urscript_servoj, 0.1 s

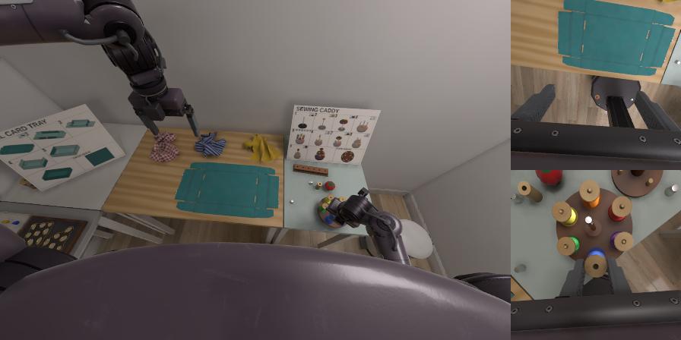R joints -27 19 10 115 -45 -73 83, 347 -320 125, 21 -15 -97, -60 -80 0, 30. L joints 139 45 -131 108 -77 30 145, 462 249 463, 0 0 -100, 0 -100 0, 110. Torso joints 875. Base. Camera 123 4 821, 52 3 -85, 5 -100 0
servoj([-0.4638, 0.3266, 0.1796, 2.0044, -0.7835, -1.2664, 1.4462]) # right
rq_move(186) # right
servoj([2.4210, 0.7803, -2.2884, 1.8885, -1.3369, 0.5194, 2.5275]) # left
rq_move(0) # left
set_torso([0.875])
set_base([0.000, 0.000, 0.0000])

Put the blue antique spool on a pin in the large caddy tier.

servoj([-0.4649, 0.3365, 0.1707, 1.9988, -0.7720, -1.2592, 1.4469]) # right
rq_move(254) # right
set_base([0.000, 0.000, 0.0003])
